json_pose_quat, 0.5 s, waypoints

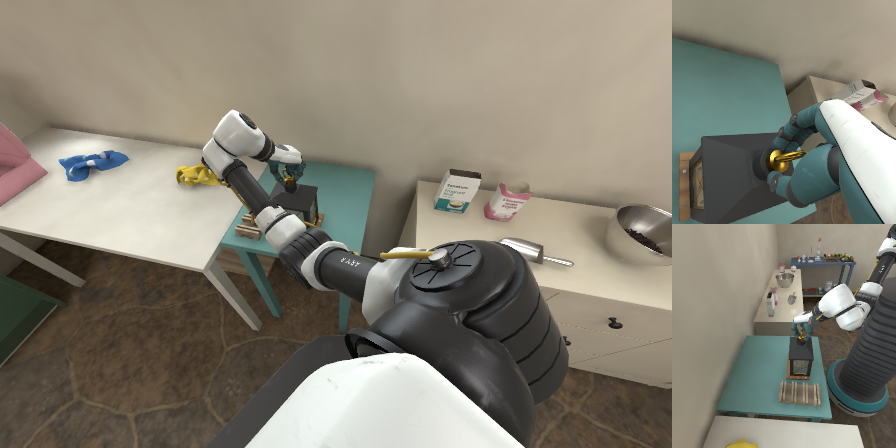R 534 -372 227, 0 0 -100, -10 -99 0, 24, tips 14 28 124, 24 66 125, 6 67 125, -10 40 59, -22 40 54. Base. Head -47 51. Camera 45 -59 719, 43 -45 -78, -73 -69 0
{"arm": {"position": [0.534, -0.372, 0.227], "rotation": [0.001, -0.999, 0.050, 0.002], "gripper": 0.024, "thumb": [0.014, 0.028, 0.124], "index": [0.024, 0.066, 0.125], "middle": [0.006, 0.067, 0.125], "ring": [-0.010, 0.040, 0.059], "little": [-0.022, 0.040, 0.054]}, "base": [0.000, 0.000, 0.000], "head": [-0.812, 0.895]}

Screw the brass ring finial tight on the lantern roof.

{"arm": {"position": [0.534, -0.373, 0.226], "rotation": [0.000, -0.982, -0.188, 0.001], "gripper": 0.025, "thumb": [0.014, 0.027, 0.124], "middle": [0.006, 0.066, 0.125], "ring": [-0.010, 0.040, 0.061], "little": [-0.022, 0.040, 0.056]}}
